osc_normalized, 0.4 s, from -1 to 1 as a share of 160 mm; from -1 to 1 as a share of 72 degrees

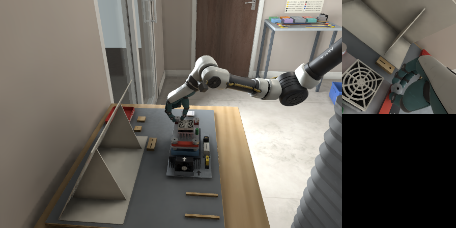R 534 -402 953, -1 0 -100, 97 -23 -1, 14, tips 17 32 124, 24 62 125, 6 62 125, -10 40 60, -21 40 55. Base. Camera 703 396 1466, -15 -84 -52, -98 19 -2

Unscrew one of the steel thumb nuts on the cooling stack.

[-0.001, 0.003, 0.004, 0.001, 0.002, 0.578, 1.00, 0.000, 0.000, 0.000, 0.000, 0.000, 0.000, 0.000, 0.000, 0.000, 0.001, 0.005, -0.013, -0.004, 0.006, -0.014, 0.000, 0.000, 0.000]
